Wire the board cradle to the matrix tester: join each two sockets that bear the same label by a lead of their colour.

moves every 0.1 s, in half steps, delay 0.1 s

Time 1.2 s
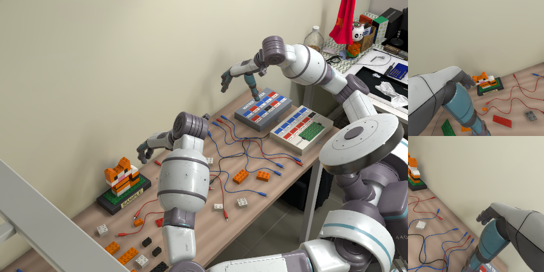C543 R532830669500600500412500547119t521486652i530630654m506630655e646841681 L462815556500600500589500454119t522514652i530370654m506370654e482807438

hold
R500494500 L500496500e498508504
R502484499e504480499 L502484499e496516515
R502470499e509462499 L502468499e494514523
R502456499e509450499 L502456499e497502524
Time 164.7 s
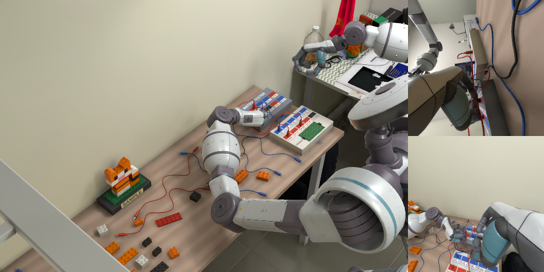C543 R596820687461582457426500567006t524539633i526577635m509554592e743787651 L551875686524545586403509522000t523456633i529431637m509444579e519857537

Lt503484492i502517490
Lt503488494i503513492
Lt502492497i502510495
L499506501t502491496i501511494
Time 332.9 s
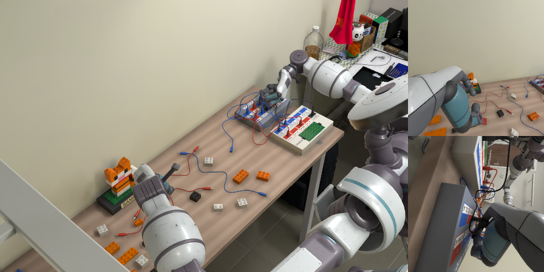C543 R556874710411545494504494400000t523544633i527568637m509556579e677847661 L462820537539582543574500433010t524463634i526420635m508446593e512788395

R501506501
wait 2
R501510501
R500516503
R500522503
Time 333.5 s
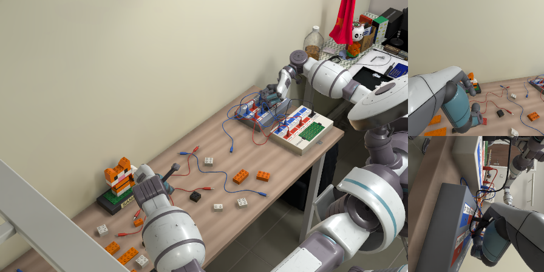C543 R556874710411545494504494400000t523544633i527568637m509556578e676848661 L462820537539582543574500433010t524463634i526420635m508446593e512788395

R500526503
R501528501
R503530503
hold
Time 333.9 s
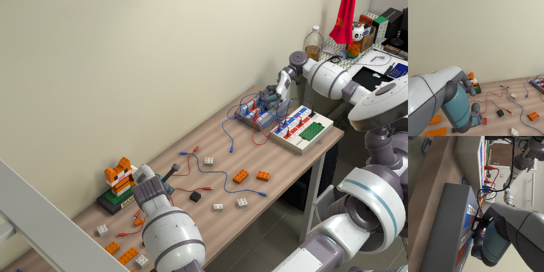C543 R556876710411546494504494400000t523545633i527568637m509556578e676848661 L462820537539582543574500433010t524463634i526420635m508446593e512788395

hold
hold
hold
R501510501
R500498500
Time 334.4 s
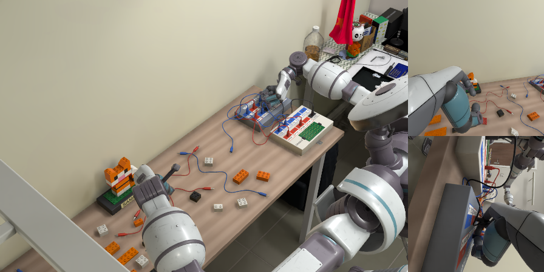C543 R556876710412546494503494400000t522544633i527568637m509556578e676848661 L462821537539582543574500433010t524463634i526420635m508446593e512788395

R500496500t503511495i502489493m500499503e504496502
Rt502502498i501500497m500498509e501494501
Rt501496500i499508498m500499508
R503498500501498504500t500494500i499509499m500499510
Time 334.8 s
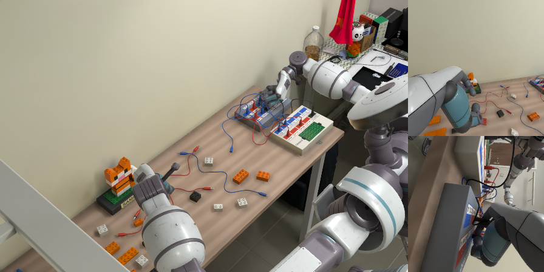C543 R556875710411546494504494400000t524544633i527570635m509554584e677847661 L462820538539582542574500433010t524463634i526420635m508446593e512788395

Rt500494501i499509501m499501510
R500502500t500497500i500503500m499501508
Rm499502505
Rt500501500i500499500m500501502
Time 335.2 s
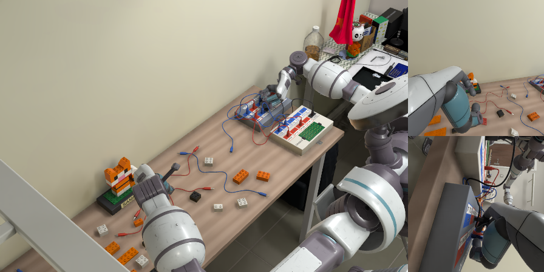C543 R556875710411545494504494400008t524538633i526578635m508555595e676847661 L462820538539582542574500433010t524463634i526420635m508446593e512788395

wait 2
Rm500500499
hold
Rm500500498
Rm500499498
Rm500499498
Rm500499498
hold
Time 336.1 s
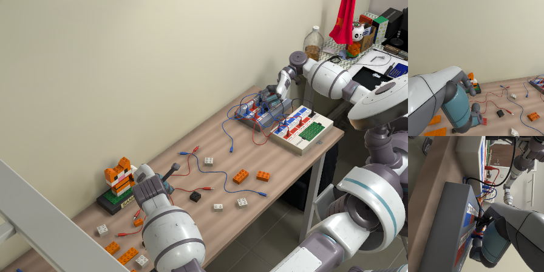C543 R556875710411545494504494400006t524540633i526578635m508554593e676847661 L462820537539582543574500433010t524463634i526420635m508446593e512788395

R501498501
R503492500
R506482500
R511476501
R521470503
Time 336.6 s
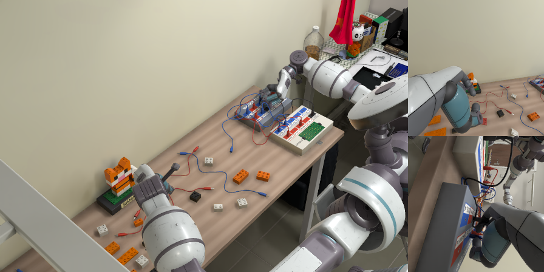C543 R557873710411545494504494400006t524540633i526578635m508554593e678847662 L462821538539582542574500433010t524463634i526420635m508446593e512788395

R528466502t500499500
R533458500i500501500
R535450500499500499500t500499500e536478508
R526444493496502493500e535472509
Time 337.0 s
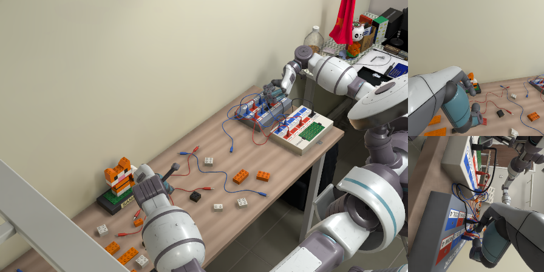C543 R563865711411545494504495400007t524539633i526578636m508554593e685844662 L461821538539582543574500433010t524463634i526420635m508446593e512788395

R514444485494506487500
R496450471491510481500
R481458461489514475500
R470464454486516472500
